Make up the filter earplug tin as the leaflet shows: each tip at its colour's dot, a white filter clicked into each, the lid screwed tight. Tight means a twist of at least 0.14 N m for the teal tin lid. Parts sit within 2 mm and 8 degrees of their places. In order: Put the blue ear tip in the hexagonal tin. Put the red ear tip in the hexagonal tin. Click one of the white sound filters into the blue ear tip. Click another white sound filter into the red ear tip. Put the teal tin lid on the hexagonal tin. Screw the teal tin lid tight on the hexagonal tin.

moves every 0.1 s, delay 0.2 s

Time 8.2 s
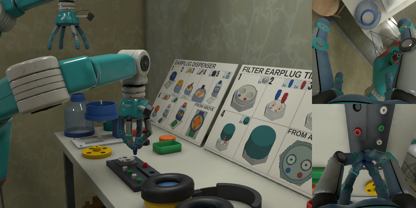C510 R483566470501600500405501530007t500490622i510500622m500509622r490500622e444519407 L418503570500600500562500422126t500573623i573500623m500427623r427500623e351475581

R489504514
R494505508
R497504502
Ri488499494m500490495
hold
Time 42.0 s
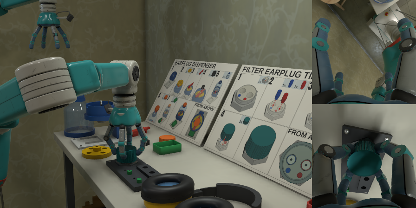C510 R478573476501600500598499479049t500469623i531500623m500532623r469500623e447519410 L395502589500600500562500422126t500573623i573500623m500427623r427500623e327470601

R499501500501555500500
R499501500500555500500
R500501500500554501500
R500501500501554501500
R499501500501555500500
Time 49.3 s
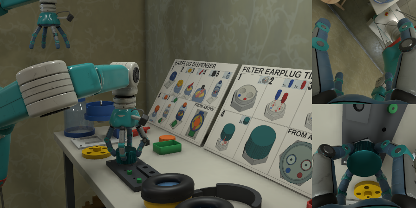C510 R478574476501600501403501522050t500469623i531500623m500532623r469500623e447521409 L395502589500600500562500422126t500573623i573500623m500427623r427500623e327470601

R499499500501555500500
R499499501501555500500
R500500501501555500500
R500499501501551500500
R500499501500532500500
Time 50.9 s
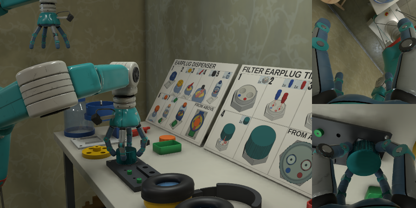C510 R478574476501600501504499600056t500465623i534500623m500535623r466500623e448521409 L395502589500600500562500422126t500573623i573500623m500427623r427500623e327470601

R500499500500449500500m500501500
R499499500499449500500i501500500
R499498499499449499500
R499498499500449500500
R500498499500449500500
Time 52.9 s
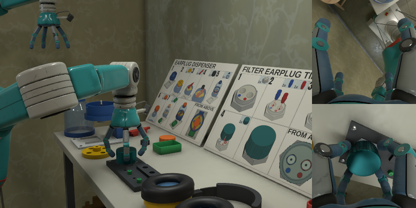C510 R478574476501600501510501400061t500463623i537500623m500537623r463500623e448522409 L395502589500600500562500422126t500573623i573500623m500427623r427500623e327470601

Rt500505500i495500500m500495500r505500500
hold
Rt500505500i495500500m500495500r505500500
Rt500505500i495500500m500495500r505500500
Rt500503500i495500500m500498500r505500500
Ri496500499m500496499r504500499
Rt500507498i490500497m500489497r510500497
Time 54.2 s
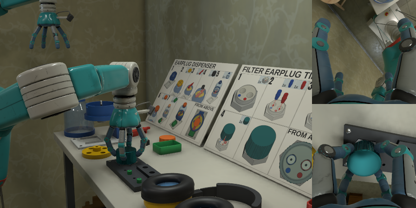C510 R478574476501600500478501402049t500469623i531500623m500532623r469500623e448522409 L395502589500600500562500422126t500573623i573500623m500427623r427500623e327470601

R499500500501554500500
R499500500500554500500
R499500500500554500500
R499499500501553500500
R499499500501554500500
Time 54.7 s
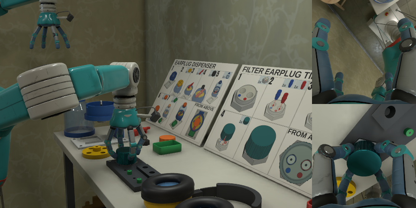C510 R478574476501600500406501466049t500469623i531500623m500531623r469500623e448522409 L395502589500600500562500422126t500573623i573500623m500427623r427500623e327470601

R499500500501555500500
R499500500501555500500
R499499500501554500500
R500500500500554500500
R500500500500548500500
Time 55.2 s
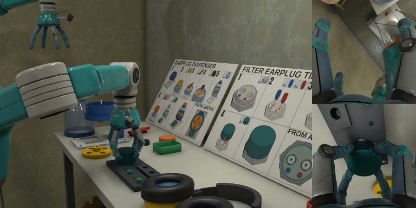C510 R478574476501600501421500561049t500469623i531500623m500531623r469500623e448522409 L395502589500600500562500422126t500573623i573500623m500427623r427500623e327470601

R499499501501537500500
R499499500501527500500
R500500500500519500500
R500499500500512500500
hold
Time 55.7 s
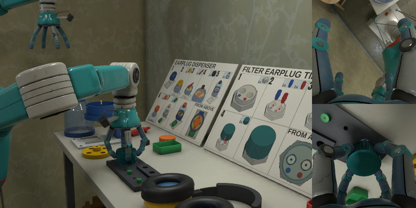C510 R478574476500600501479499598049t500469623i531500623m500531623r469500623e448522409 L395502589500600500562500422126t500573623i573500623m500427623r427500623e327470601

hold
R499499500500502499500
hold
hold
R500500500t500506498i492500498m500492498r508500498
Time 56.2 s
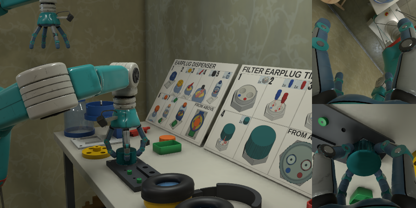C510 R478574476501600501485499599049t500469623i531500623m500531623r469500623e448522409 L395502589500600500562500422126t500573623i573500623m500427623r427500623e327470601

Rt500501500i499500500m500499500r501500500
Rt500499500i501500500m500502500r498500500
R500498500t500498500i502500500m500503500r497500500
R499491500t500496500i503500500m500504500r496500500
R499482500500500500500t500493500i507500500m500507500r493500500
R499471499500496500500
R499464499501491500500
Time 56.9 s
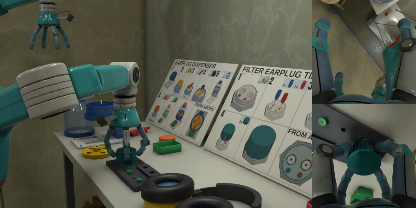C510 R478573476501600501486499599055t500466623i534500623m500534623r466500623e448522409 L395502589500600500562500422126t500573623i573500623m500427623r427500623e327470601

R495460497500489500500
R489460494500489500500
R484467492500489500500
R483476490500490500500
R488486493500494501500
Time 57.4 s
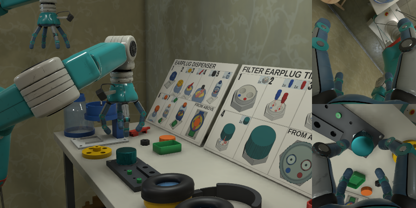C510 R476555475501600501472499596066t500460623i540500623m500540623r460500623e447520409 L395502589500600500562500422126t500573623i573500623m500427623r427500623e327470601

hold
hold
hold
hold
hold
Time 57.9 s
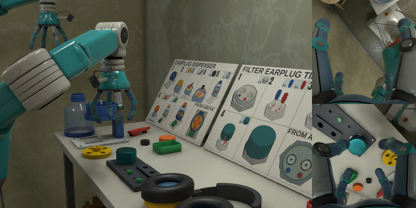C510 R471549472500600502463498593067t500460623i540500623m500540623r460500623e444517408 L395502589500600500562500422126t500573623i573500623m500427623r427500623e327470601

hold
R500500499
hold
R499499500
hold
hold
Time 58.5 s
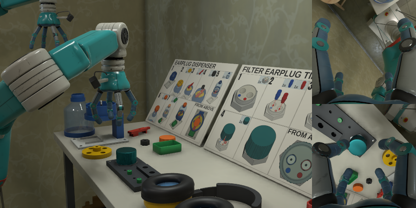C510 R471549472500600501463499593067t500460623i540500623m500540623r460500623e443517407 L395502589500600500562500422126t500573623i573500623m500427623r427500623e327470601

hold
hold
hold
hold
hold
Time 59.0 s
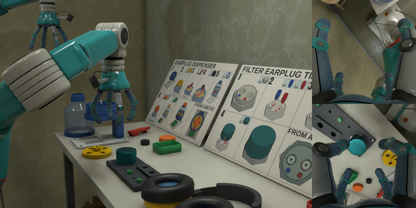C510 R471549472500600502463499593067t500460623i540500623m500540623r460500623e444517408 L395502589500600500562500422126t500573623i573500623m500427623r427500623e327470601

hold
hold
hold
hold
hold
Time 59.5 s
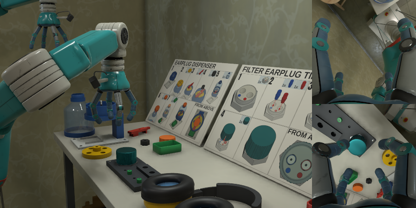C510 R471549472500600502463499593067t500460623i540500623m500540623r460500623e444517408 L395502589500600500562500422126t500573623i573500623m500427623r427500623e327470601

done
